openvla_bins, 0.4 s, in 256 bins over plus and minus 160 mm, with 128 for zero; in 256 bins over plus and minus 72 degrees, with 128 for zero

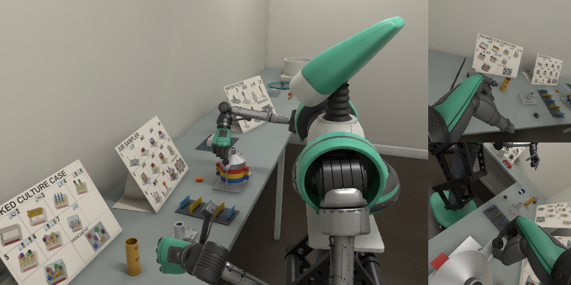R 48 79 1688, 0 93 36, -14 36 -92, 11, tips 14 29 124, 15 65 125, 6 45 62, -10 43 56, -22 42 51. L -77 252 967, 15 23 96, 98 7 -17, 68, tips 15 9 124, 15 -103 125, 6 -44 74, -10 -40 66, -21 -39 60. Base. Camera 828, -1 -93 -36

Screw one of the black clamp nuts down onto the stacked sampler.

128 126 127 128 128 128 0 128 128 128 128 128 128 128 128 128 128 128 128 128 128 128 128 128 128 128 128 128 179 128 128 128 128 128 128 128 128 128 128 128 128 128 128 128 128 128 128
